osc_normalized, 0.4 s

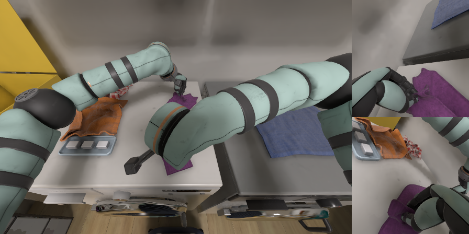R 422 41 146, 0 0 -100, 94 33 0, 0, tips 14 35 103, 17 48 105, 4 47 104. L 669 -17 147, 0 0 -100, -79 61 0, 0, tips 13 -38 102, 18 -47 104, 5 -46 104. Base. Head 0 30. Camera 242 0 460, 68 0 -74, 0 -100 0

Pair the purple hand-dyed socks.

[-0.028, -0.096, -0.096, 0.000, 0.000, 0.000, 1.00, 0.000, 0.000, 0.000, 0.000, 0.000, 0.000, 0.000, 0.000, 0.000, -0.029, -0.097, -0.096, 0.000, 0.000, 0.000, 1.00, 0.000, 0.000, 0.000, 0.000, 0.000, 0.000, 0.000, 0.000, 0.000, 0.000, 0.000, 0.000, 0.000, 0.000]
